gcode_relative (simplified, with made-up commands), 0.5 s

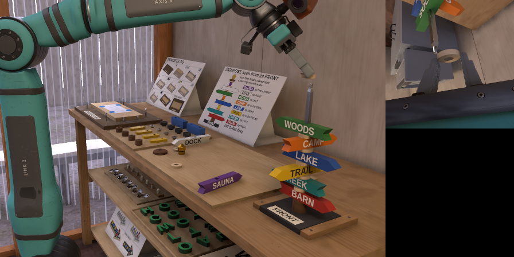R 558 -415 1183, 40 -52 -75, 79 61 0, 34. Camera -241 -982 1288, 61 75 -26, 78 -62 1

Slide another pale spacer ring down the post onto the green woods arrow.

G91 G1 X-4.3 Y-7.7 Z0.5 A0.4 B-0.1 C0.3 S0.0
